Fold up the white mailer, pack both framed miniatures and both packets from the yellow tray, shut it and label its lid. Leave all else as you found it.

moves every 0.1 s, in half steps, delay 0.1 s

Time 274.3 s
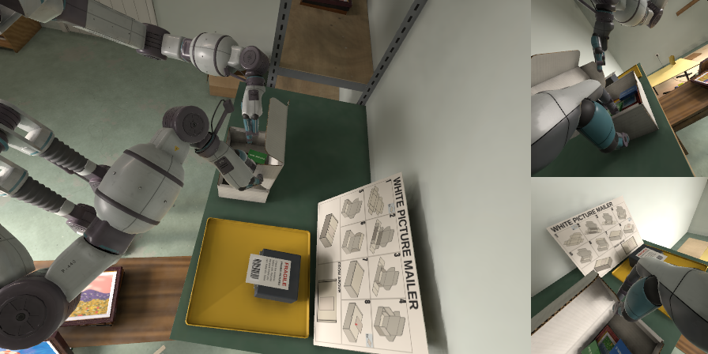C559 R513668352549576542546518413000t522546653i524575655m509555579e412652264 L508699409506594466492535593020t521470653i522413654m509447592e410681500

R507512513488466484500t500484500i499512499m500497507 Lm499501506
R507512513489466483500i498514499m500499508e473492468
R507514510491466484500t500494500i499511499m500501505e472490466
R507514507489466485500t500499500m500501506e472490466
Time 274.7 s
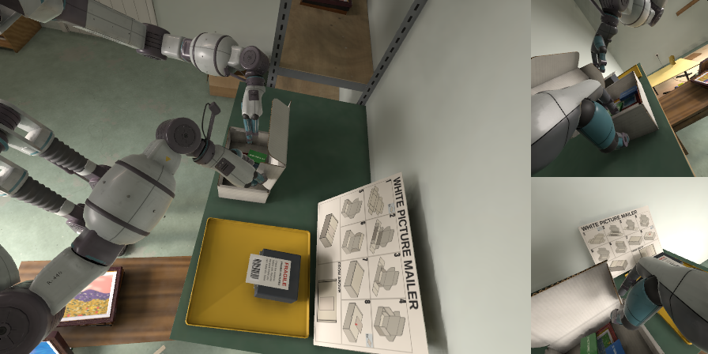C559 R513670355547575547567504426021t521530653i522590654m509553588e408651258 L508699409506594466492535593020t521470653i522414654m508447592e410681500

R507516507489466485500i500502500e473492470
R508516509489464485500i500499500e473492470
R509516510489464485500i500497501m500500501e476492473
R511516509489466483500i500496501e477492475 Lm500500507
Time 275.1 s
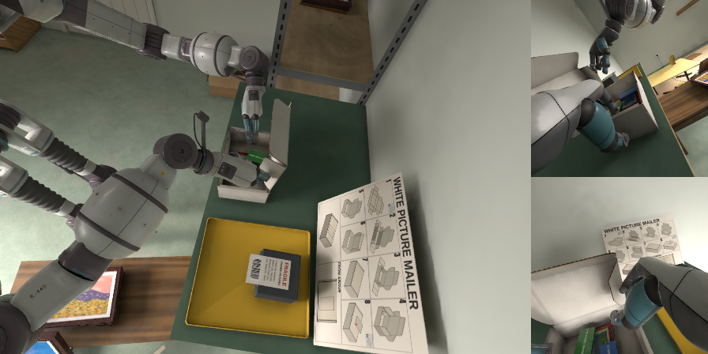C559 R512671357543575551583490445024t521529653i522594653m509554592e403649252 L508699409506594466492535593019t521470653i522414654m508447592e410681500

R514514506490468480500i501495501e480490478
R517514504488468481500i501495500
R517514504488468481500i500496500 Lm500500507
R517516504488468481500
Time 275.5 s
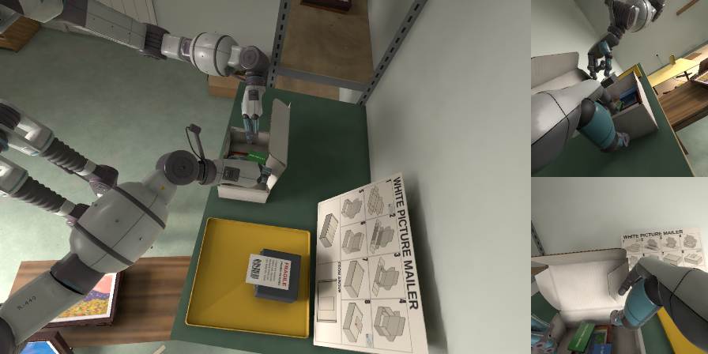C559 R514673358541574553591474466021t521530653i522588654m509554592e399647248 L508699409506594466492535593020t521470653i522414654m508446592e410681500

R520516504490468480500i500499501
R527516505488470478500i500501501
R531518507491472478500
R527514505494480484500i500502500
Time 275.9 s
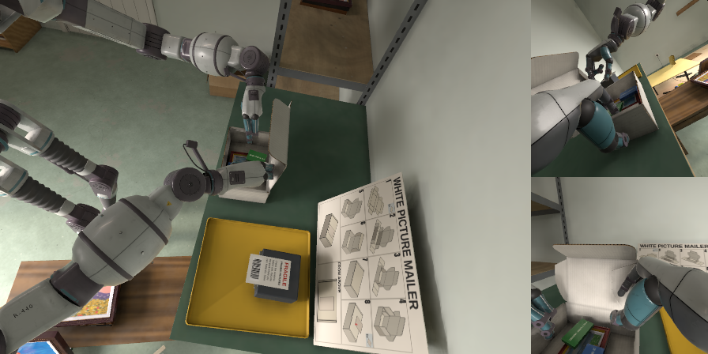C559 R518676359540573555590457492020t521530653i523585655m509554592e397646246 L508699409506594466492535593020t521470653i522413654m508446592e410681500

R514510501497490494500 Lm500501506
R488500484500496511500i499503500
R468492465500500527500i499504500e493412457
R460488444500500535500
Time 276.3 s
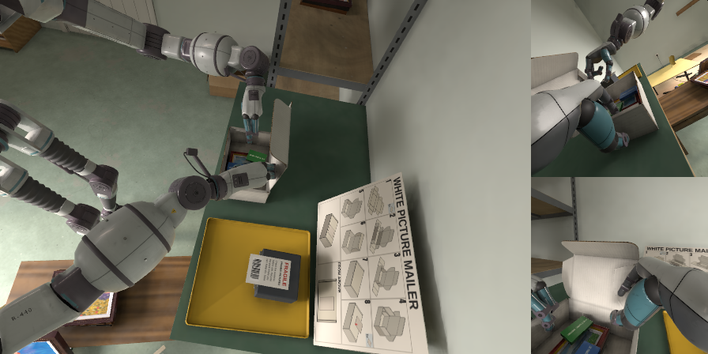C559 R515675356534575556592461497020t521530653i522587655m509554592e397638242 L508699409506594466492535593020t521470653i522413654m509447592e410681500

R463494436500498538500
R472502436496492534500
R481506447490484525500i500499500
R486508467485474511500i500498500
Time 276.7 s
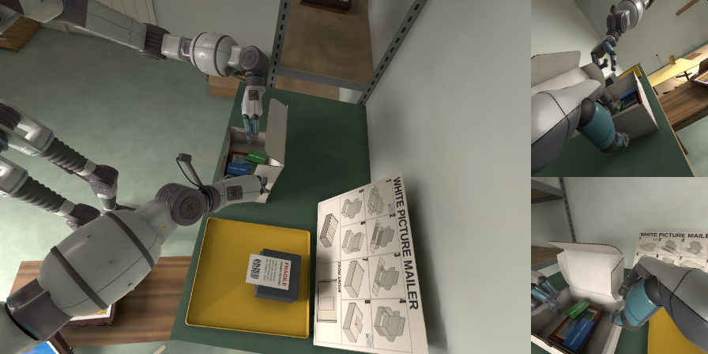C559 R507675346518581556598479500021t521530653i522589655m509554592e394622235 L508699409506594466492535593020t521470653i522413654m509447592e410681500

R488506487482468498500e507426496
R489506500481466491500e514432503 Lm500500507
R489506502481466491500i500499500e518436508
R489508502482466492500
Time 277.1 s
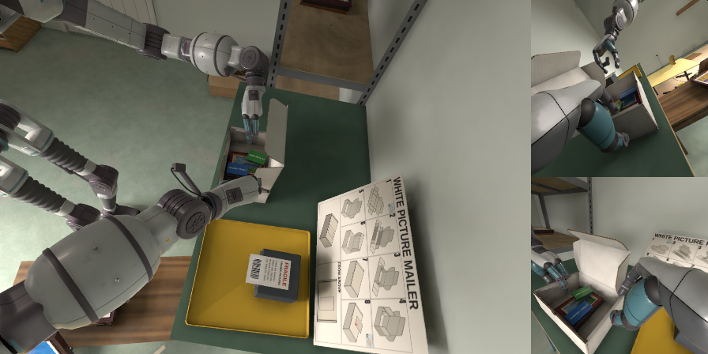C559 R503676343508588547594477526021t521530653i522587655m509554592e396604234 L508699409506594466492535593020t521470653i522413654m509446592e410681500

R489508502483466491500
R490506504482466489500
R490510507484466488500
R492512510486464488500
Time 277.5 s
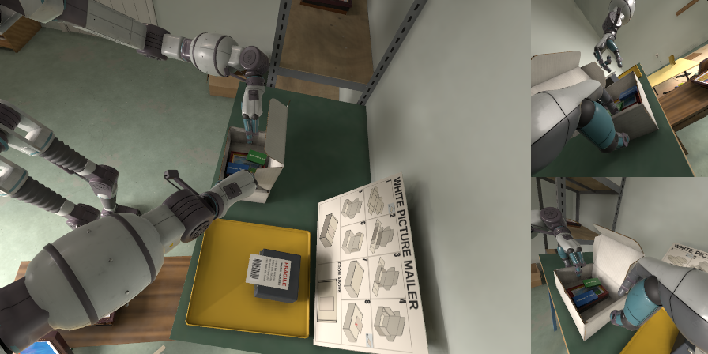C559 R500676343506592539584475547020t521530653i522587655m509554592e397599235 L508699409506594466492535593020t521470653i522413654m509446592e410681500

R497514508489464488500 Lm500501507
R501514510491464487500
R505516512493464487500e508550509
R509518513496462487500e508556512
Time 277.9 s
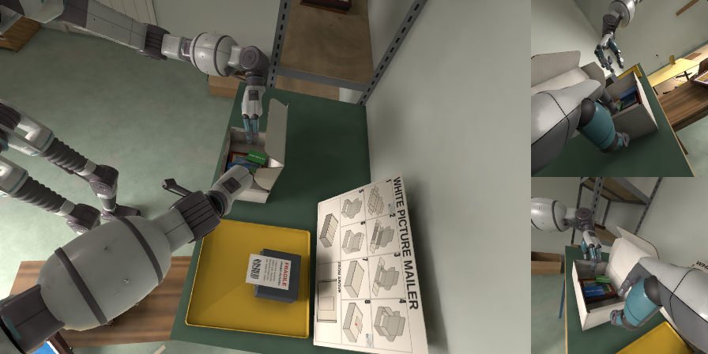C559 R499678344506594532567472568020t521530653i522587655m509554592e398607236 L508699409506594466492535593020t521470653i522413654m509446592e410681500

R512518513498462486500e512558516 Lm499501507
R512520513499464484500e515558519
R514520515499464484500e519552523
R516520515501464486500e521546526
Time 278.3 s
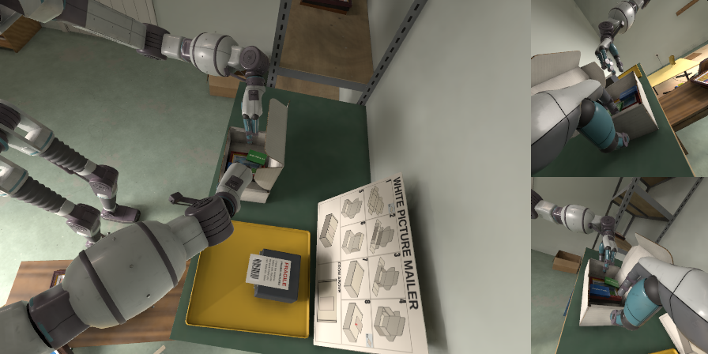C559 R500681347508594532544468584020t521530653i522587655m509554592e400618239 L508699409506594466492535593020t521470653i522413654m508446592e410681500

R515518513499466487500
R511516509499478493500
Lm500501508
R506506500500498500500
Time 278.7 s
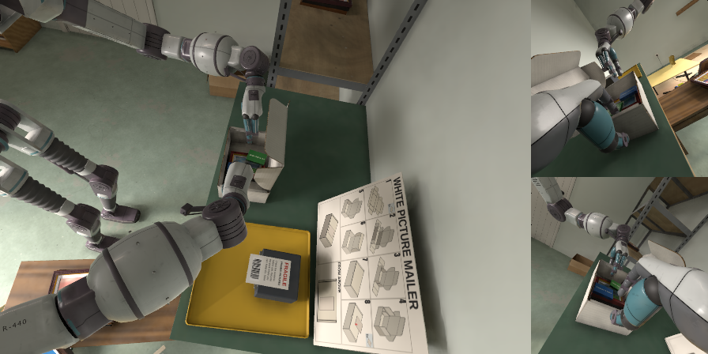C559 R501683349509594533524466591020t521530653i522587655m509554592e404626243 L508699409506594466492535593020t521470653i522413654m508446592e410681500

hold
hold
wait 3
R506502500 Lm500501507
hold
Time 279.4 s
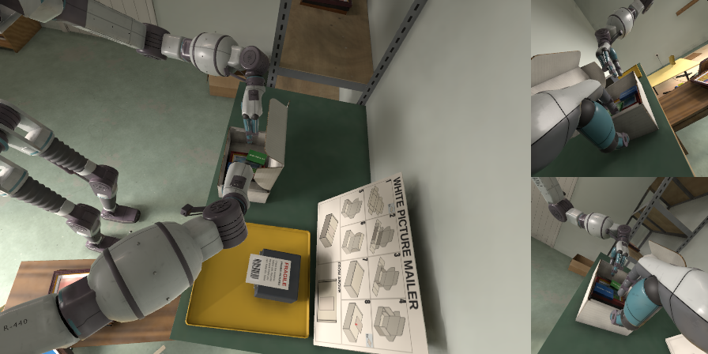C559 R501683349509594533524465591020t521530653i522587655m509554592e404626244 L508699409506594466492535593020t521470653i522413654m509447592e410681500

hold
hold
R500532503
R494560505
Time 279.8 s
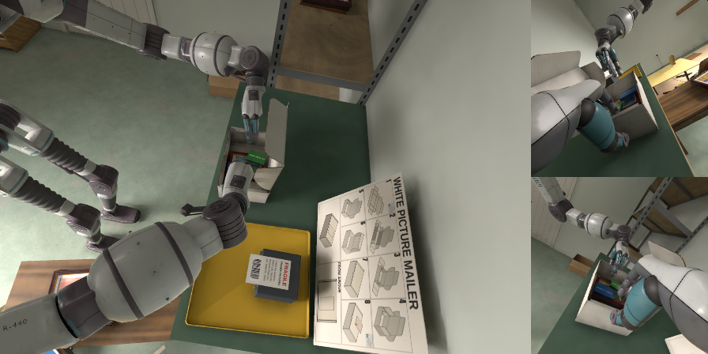C559 R501683349509594533524465591020t521530653i522587655m509554592e404626244 L508699409506594466492535593020t521470653i522413654m509447592e410681500

R490576507e493532504
R491568505e494526503
R496554504
R500544503
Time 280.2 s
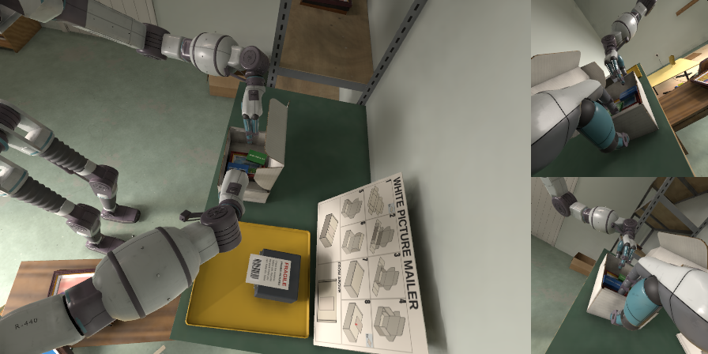C559 R499696350509594533524465591020t521530653i522587655m509554592e403631244 L508699409506594466492535593020t521470653i522413654m509447592e410681500

R504534502
R504542502m499500502 L501534499
R503542500m499500503 L501504499
Rm499500504 L501466499
